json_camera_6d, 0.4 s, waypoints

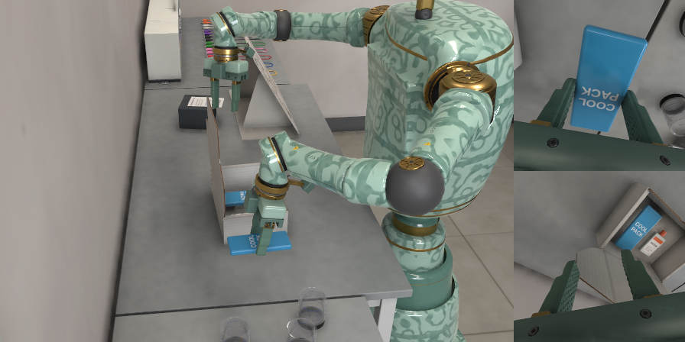R -85 -175 1502, -4 94 34, 86 20 -46, 50. L 4 146 1191, -19 86 48, 18 51 -84, 55. Base. Camera 856, 1 -86 -51
{"right": {"position": [-0.085, -0.175, 1.502], "rotation": [0.506, -0.273, 0.819, 0.862, 0.203, -0.465], "gripper": 0.050}, "left": {"position": [0.004, 0.146, 1.191], "rotation": [0.965, 0.069, 0.253, 0.184, 0.511, -0.840], "gripper": 0.055}, "base": [0.000, 0.000, 0.000]}

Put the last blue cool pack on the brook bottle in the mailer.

{"right": {"position": [-0.122, -0.179, 1.495], "rotation": [0.113, -0.284, 0.952, 0.993, 0.005, -0.117], "gripper": 0.050}, "left": {"position": [0.019, 0.093, 1.279], "rotation": [0.967, 0.059, 0.247, 0.184, 0.509, -0.841], "gripper": 0.050}, "base": [0.000, 0.000, 0.000]}
